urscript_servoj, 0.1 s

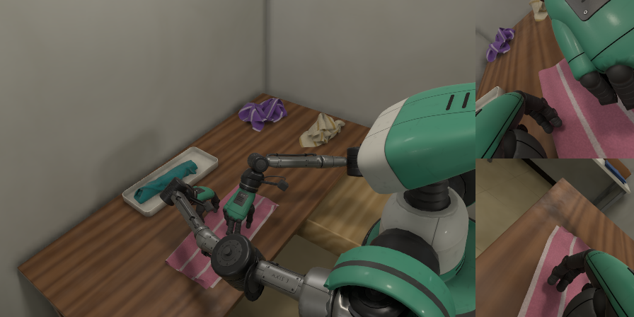R joints 56 30 -53 91 80 -72 -45, 495 -26 815, -1 2 -100, 4 100 2, 45, tips 15 17 124, 24 77 125, 6 76 125, -10 40 66, -21 39 59. L joints 80 4 -70 32 101 -67 -71, 628 -23 816, 1 -4 -100, -4 100 -4, 45, tips 15 -17 124, 24 -77 125, 6 -76 126, -10 -40 66, -21 -39 60. Torso joints 221. Base. Camera 50 593 1708, 46 -63 -62, -83 -56 -4
servoj([0.9729, 0.5314, -0.9270, 1.5807, 1.4004, -1.2543, -0.7826]) # right
rq_move(136) # right
set_thumb([0.015, 0.017, 0.124]) # right
set_index([0.024, 0.077, 0.125]) # right
set_middle([0.006, 0.076, 0.125]) # right
set_ring([-0.010, 0.040, 0.066]) # right
set_little([-0.021, 0.039, 0.059]) # right
servoj([1.3981, 0.0653, -1.2161, 0.5654, 1.7666, -1.1705, -1.2370]) # left
rq_move(136) # left
set_thumb([0.015, -0.017, 0.124]) # left
set_index([0.024, -0.077, 0.125]) # left
set_middle([0.006, -0.076, 0.126]) # left
set_ring([-0.010, -0.040, 0.066]) # left
set_little([-0.021, -0.039, 0.060]) # left
set_torso([0.221])
set_base([0.000, 0.000, 0.0000])

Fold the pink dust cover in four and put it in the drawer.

servoj([0.9690, 0.5274, -0.9294, 1.5760, 1.3954, -1.2469, -0.7861]) # right
set_ring([-0.010, 0.040, 0.065]) # right
set_little([-0.021, 0.040, 0.059]) # right
servoj([1.3963, 0.0677, -1.2166, 0.5705, 1.7652, -1.1688, -1.2344]) # left
set_middle([0.006, -0.077, 0.126]) # left
set_ring([-0.010, -0.041, 0.066]) # left
set_little([-0.021, -0.040, 0.059]) # left
set_base([0.000, 0.000, 0.0001])
